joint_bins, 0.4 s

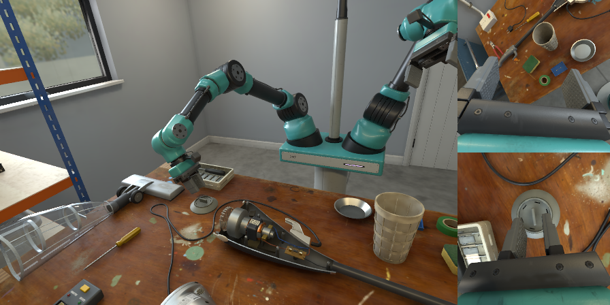R joints 7 51 62 11 70 78, 746 -312 77, -1 51 -86, 100 2 -1, 26. L joints -12 -6 122 -45 23 166, 525 298 409, 75 -11 -66, -56 -64 -53, 94. Camera 1312 215 540, -76 -50 -41, -51 85 -11

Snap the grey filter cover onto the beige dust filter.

127 135 135 129 115 126 0 128 128 128 128 128 128 255
